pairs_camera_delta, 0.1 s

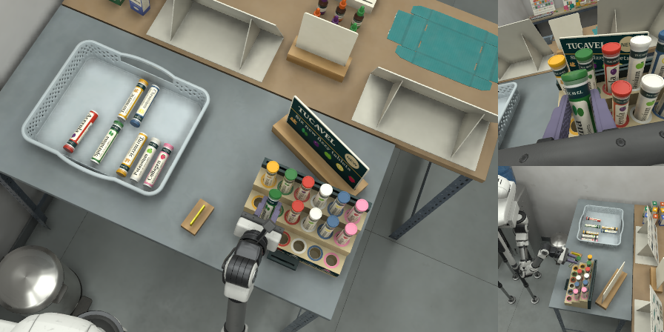R 57 99 1471, 34 -64 69, 92 39 -9, 28. Base. Camera 2494, 7 -37 -93

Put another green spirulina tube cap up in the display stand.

position x=+10 y=+15 z=+12 rotation rx=+0.8 ry=+0.2 rz=+0.1 grip=-28 | base forward=+0 left=+0 turn_left=+0.0
